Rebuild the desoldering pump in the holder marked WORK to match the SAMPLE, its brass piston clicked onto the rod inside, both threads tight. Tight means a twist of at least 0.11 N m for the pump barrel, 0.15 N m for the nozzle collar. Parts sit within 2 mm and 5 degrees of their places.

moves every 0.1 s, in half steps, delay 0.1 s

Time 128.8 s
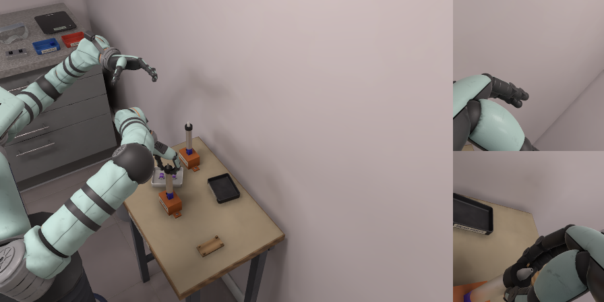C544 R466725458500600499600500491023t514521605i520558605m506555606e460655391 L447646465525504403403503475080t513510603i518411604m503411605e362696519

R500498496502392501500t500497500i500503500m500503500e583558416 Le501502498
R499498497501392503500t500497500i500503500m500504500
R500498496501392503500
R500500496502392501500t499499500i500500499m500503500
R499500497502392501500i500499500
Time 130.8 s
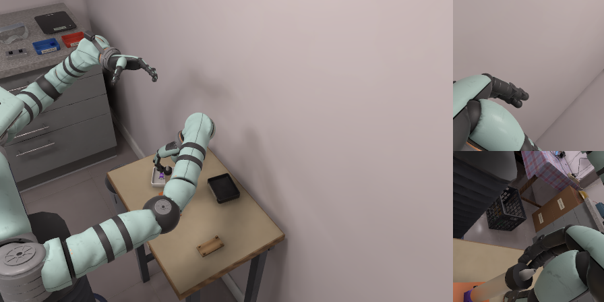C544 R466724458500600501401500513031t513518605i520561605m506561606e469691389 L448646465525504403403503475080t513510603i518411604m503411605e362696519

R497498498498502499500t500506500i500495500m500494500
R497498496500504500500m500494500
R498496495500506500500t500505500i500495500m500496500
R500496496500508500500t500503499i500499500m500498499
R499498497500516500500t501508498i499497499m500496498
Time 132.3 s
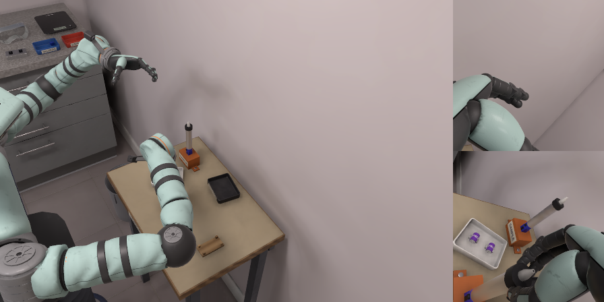C544 R466725457499600500543501590020t512523604i520557605m505554605e479680365 L448646465525504403403503475080t513510603i518411604m503411605e362696519

R497496501499608497500
R498496499499608497500
R498496499499610497500
R498496499499610497500
R500496500499608497500
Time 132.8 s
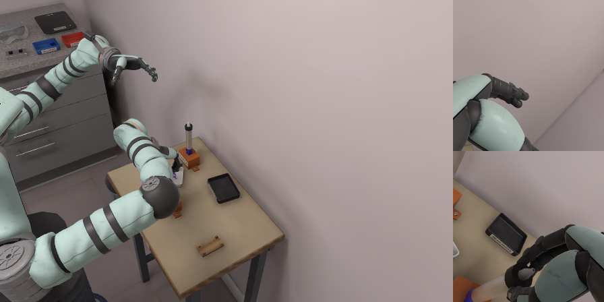C544 R466725458499600500598501519020t512523604i520557605m505554605e470666382 L448646465525504403403503475080t513510603i518411604m503411605e362696519

R498496499499600497500e417458580
R498494499499564497500
hold
Rt503511497m500495498
Rt503509498i499495499m500496499
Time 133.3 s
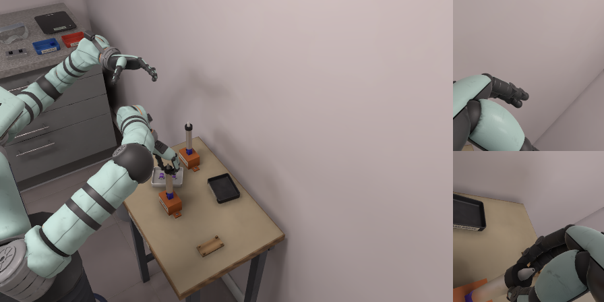C544 R465725458500600500592500461020t512523604i520557605m505554605e455657397 L448646465525504403403503475080t513510603i518411604m503411605e362696519

hold
hold
R499496497500494500500t501505499i500497499m500498499e500498500
R500496496500480500500t499500500i500499500m500499500e503488490
R500498496500444500500t500499500i500501500m500501500
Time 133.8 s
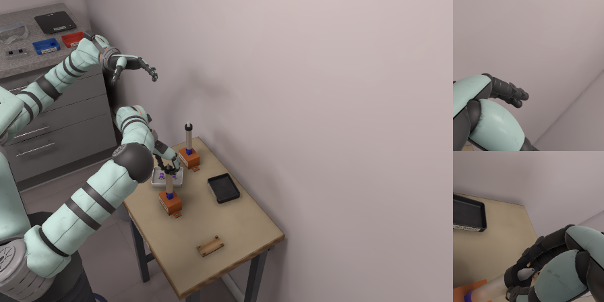C544 R466725458500600500595500468022t513522605i520557605m505555606e455655396 L447646465525504403403503475080t513510603i518411604m503411605e362695518

R500498496500408500500t500499500i500502500m500502500
R500498496501394503500t500498500i500502500m500503500
R500498496501392503500t500497500i500502500m500503500e578566413
R500498496502392501500i500502500
R499498497502394501500m500503500
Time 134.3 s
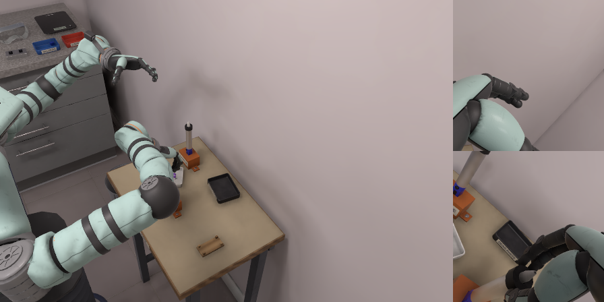C544 R466725458500600499586501552027t513519605i520560605m505558606e471663379 L448647465525504403403503475080t513510603i518411604m503411605e362696519

R499498497502392501500i500499500
R500498496501392503500i500499500
R502498497501392503500
R501498498501392503500
R500498500501392503500i500501500
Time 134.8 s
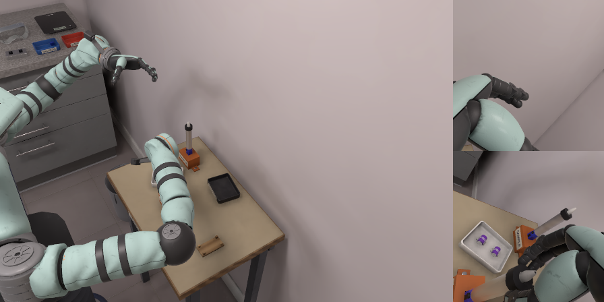C544 R466725457501600499489501599030t513518605i520560605m505561606e480682362 L448646465525505403403503475080t513510603i518411604m503411605e362696519

R500498500501392503500
R497498501501392503500
R496498500500392504500
R496496500499392502500
R496494500500398500500e443502606
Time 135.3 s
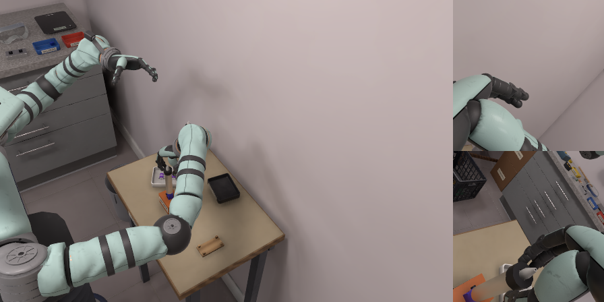C544 R467725458501600500408500540030t513518605i520561605m505561606e474690380 L448646465525504403403503475080t513510603i518411604m503411605e362696519

R496496500499436502500
hold
hold
R499496493
hold
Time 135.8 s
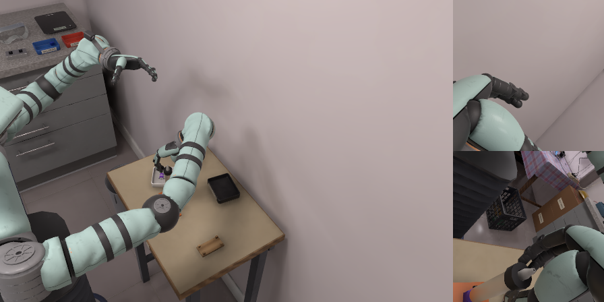C544 R466725458500600500401500513030t513518605i520561605m505561606e469690389 L447646465525504403403503475080t513510603i518411604m503411605e362696519

Rt500503500i500497500m500496500
Rt500505500i500495500m500494500
R497498496500502500500t500505500i500495500m500494500
R497498496500504500500t500505500i500495500
R500496496500504500500t500503499i500499500m500498499
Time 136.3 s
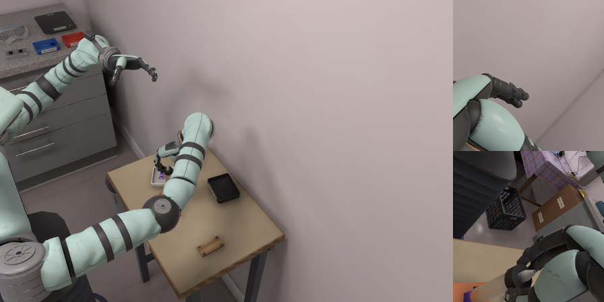C544 R466725458500600500401500514023t513521605i520557606m505556606e469690389 L447646465525504403403503475080t513510603i518411604m503411605e362696519

R500498496500506500500t501509498i499497499m500496498
R497498496500518500500t501514496i499494498m500494497
R497498496501554498500
R498498495501590498500t501512497
R499498493502604501500t502513497i499493499m500493498
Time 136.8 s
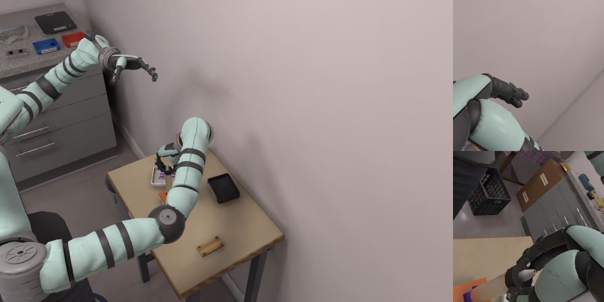C544 R466725458501600499415501553020t512523604i520557605m505555605e475693377 L447646465525504403403503475080t513510603i518411604m503411605e362696519

R500498496502608501500i499493498
R499498497502610501500t503514496e522486436
R497498498502608501500
R497498498501608498500
R497498498501608498500
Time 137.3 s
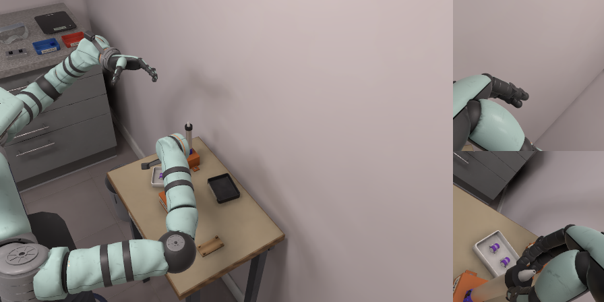C544 R466725457500600499503501600020t512523604i520556605m505555605e480686363 L448646465525504403403503475080t513510603i518411604m503411605e362696519

R497498498503608499500
R498498499503608499500
R498496499500610500500
R497496501498610499500
R497496501499610497500
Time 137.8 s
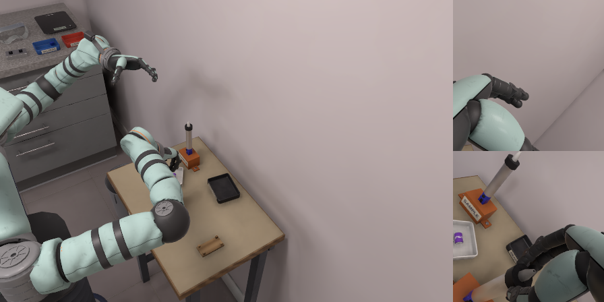C544 R466725458498600500588501548020t512523604i520556605m505555605e474670377 L448646465525504403403503475080t513510603i518411604m503411605e362696519

R498496499497608496500
R499496497497608496500
R499496497499602497500e417456580 Le503500499
R500494500499564497500
hold
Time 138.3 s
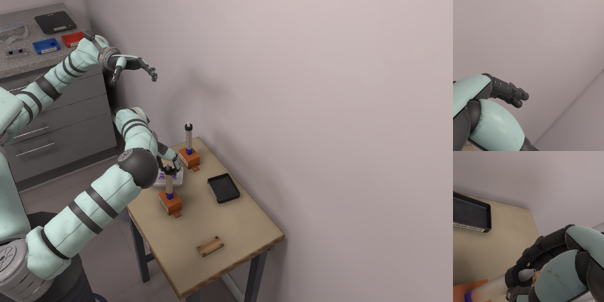C544 R465725458499600500594501465020t513523604i520556605m505555605e458658395 L447646465525504403403503475080t513510603i518411604m503411605e362696519

Rt503512497i499494499m499494498
Rt503510497i499495499m500495498
hold
Rt502510498
R499496497500496500500t501505499i500497499m500498499
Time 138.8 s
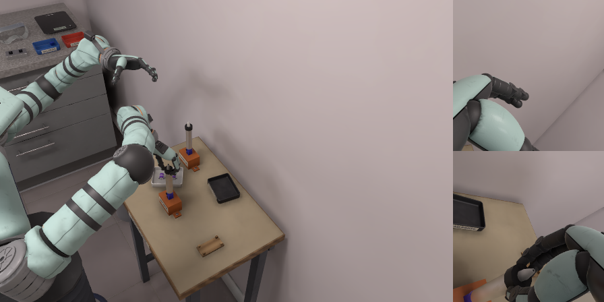C544 R466725458500600500592500461021t514522604i520557605m506555605e456657397 L448646465525504403403503475080t513510603i518411604m503411605e362695519

R499496497500490500500t499500500i501500500m499500500e500494496
R500496496500464500500t500499500i500501500m499501500e513490480
R500498496500426500500t500499500i500502500m500502500
R498498495502400501500t500498500i499503500m500503500
R498498495501394503500t500498500i500503500m500503500
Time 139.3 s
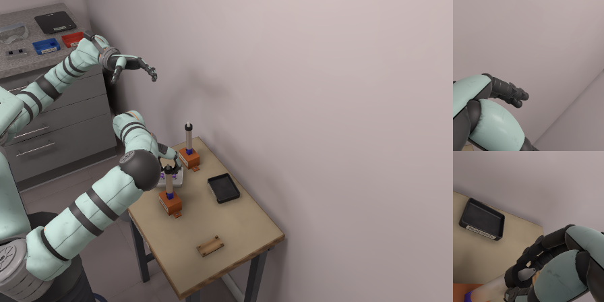C544 R465725458500600499600500501024t514521605i520559605m505556605e460656391 L447646465525504403403503475080t513510603i518411604m503411605e362696519

R500498496501394503500t500497500i500503500m500503500e573572415
R502498497502392501500i500501500m500503500
R500498496502392501500t499499500
R499498497502394501500
R501498498502394501500
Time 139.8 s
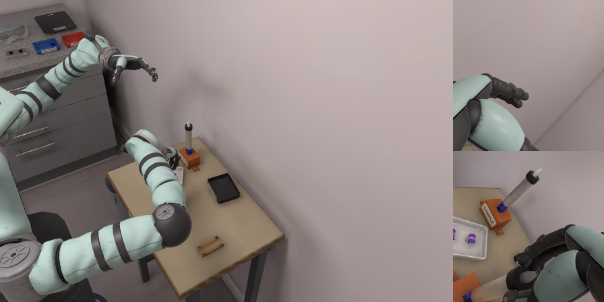C544 R465725457500600499550501587031t513518605i520561605m505561606e477673369 L448646465525504403403503475080t513510603i518411604m503411605e362696519

R502498497501392503500
R502498497501392503500
R500498500501394503500
R500498500501394503500
R498498499501392503500
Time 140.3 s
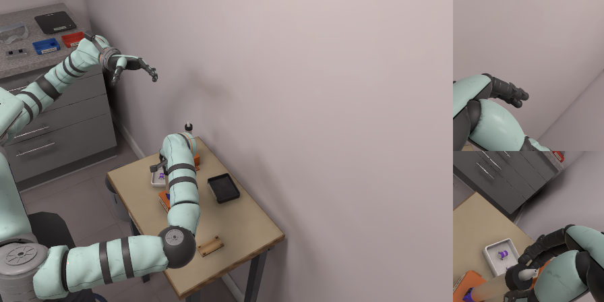C544 R466725457501600499443501582031t513518605i520561605m505561606e479689368 L448646465525505403403503475080t513510603i518411604m503411605e362696519

R497498501501392503500
R497496501499392502500
R496496500500418500500e452498590
R497496498500462500500
R497498494498490499500
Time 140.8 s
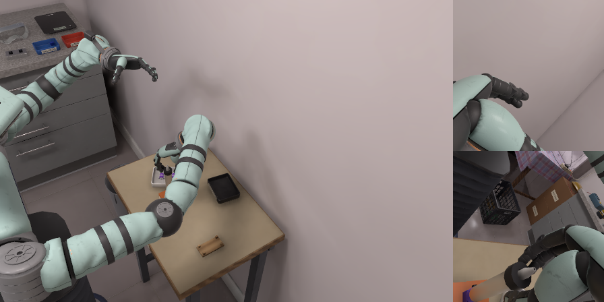C544 R466725458499600501402499518031t513518605i520561605m505561606e471690386 L447646465525504403403503475080t513510603i518411604m503411605e362695519

R498498495
hold
hold
Rt500506500i500495500m500495500
R497496496500502500500
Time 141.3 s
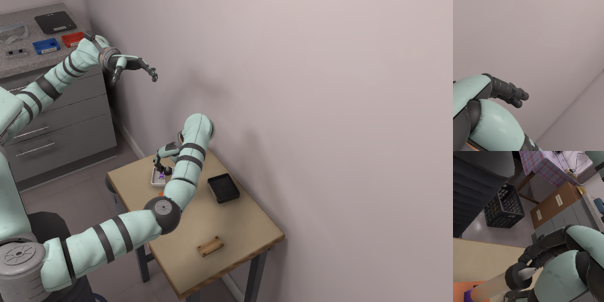C544 R466725458500600500401500516030t513518605i520561605m505561606e470690388 L448646465525504403403503475080t513510603i518411604m503411605e362695519

R497496496500504500500t500506500i500495500m500494500
R498498495500506500500t500502499i500499499m500499499
R498498495500508500500t501507498i499496499m500498499
R500498496500516500500t501512497i499494499m500496498
R499498497500552500500t502513496i499493498m500495498
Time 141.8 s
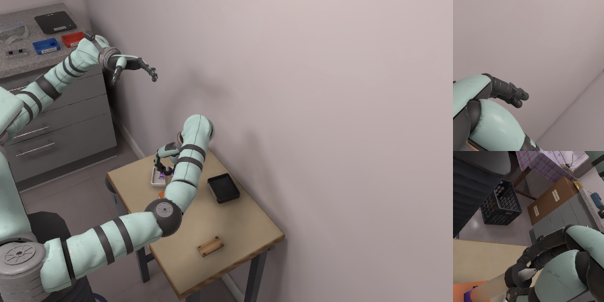C544 R466725458500600500403500522022t512523604i520558605m505556605e471691386 L448646465525504403403503475080t513510603i518411604m503411605e362695519

R497496496500590500500t502513497i499492498m500494498
R499496493500604500500
R499498493502606501500
R497498496503608499500
R497496498503608499500
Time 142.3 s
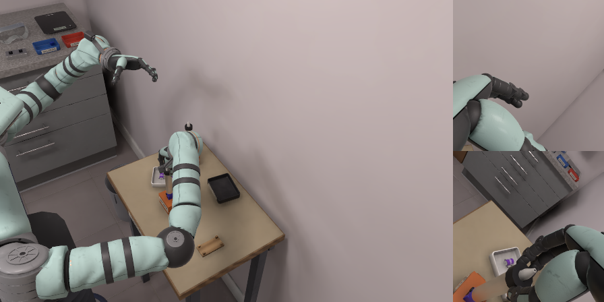C544 R466725457501600499455501589020t512523604i520557605m505555605e479692368 L448646465525504403403503475080t513510603i518411604m503411605e362695519

R497498498502608501500
R497498498502606501500
R498496499501606498500
R497496501501608498500
R497496501501608498500
